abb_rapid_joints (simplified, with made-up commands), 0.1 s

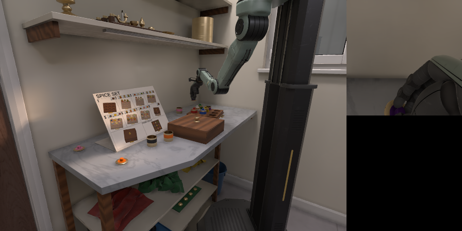R joints 75 38 71 0 -71 0, 294 -708 108, 0 -1 -100, 26 -97 1, 6, tips 20 43 148, 31 69 150, 8 68 149, -14 49 76. Torso joints 665. Base. Camera 383 941 402, 6 -96 -27, -100 -6 0
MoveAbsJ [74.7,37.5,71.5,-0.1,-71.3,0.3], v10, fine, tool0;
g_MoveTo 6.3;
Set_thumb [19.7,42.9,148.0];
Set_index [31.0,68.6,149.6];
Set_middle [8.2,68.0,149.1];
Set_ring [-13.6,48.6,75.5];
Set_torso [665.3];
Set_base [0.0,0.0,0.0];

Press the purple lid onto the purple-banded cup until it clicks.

MoveAbsJ [76.9,32.7,83.3,0.4,-78.7,-0.3], v500, fine, tool0;
g_MoveTo 0.0;
Set_thumb [20.7,52.8,145.0];
Set_index [30.1,64.2,148.2];
Set_middle [8.0,64.5,147.6];
Set_ring [-13.7,48.6,72.5];
Set_base [0.1,0.0,0.0];
